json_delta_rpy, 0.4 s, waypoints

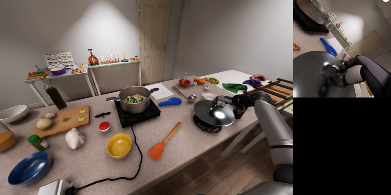R 377 -616 1062, 25 0 -97, 97 0 25, 0, tips 13 37 102, 18 42 105, 6 40 102, -10 43 100. Base. Head -24 35. Camera 130 -40 1466, 74 -33 -58, -41 -91 0

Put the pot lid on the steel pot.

{"arm": {"position": {"x": 0.3, "y": 0.6, "z": 2.5}, "rotation": {"roll": 0.0, "pitch": -0.1, "yaw": 0.0}, "thumb": {"thumb_x": 4.9, "thumb_y": 31.5, "thumb_z": -21.3}, "index": {"index_x": -2.0, "index_y": -24.6, "index_z": -15.8}, "middle": {"middle_x": -1.8, "middle_y": -6.5, "middle_z": -4.0}, "ring": {"ring_x": 0.4, "ring_y": -2.2, "ring_z": -1.0}}}
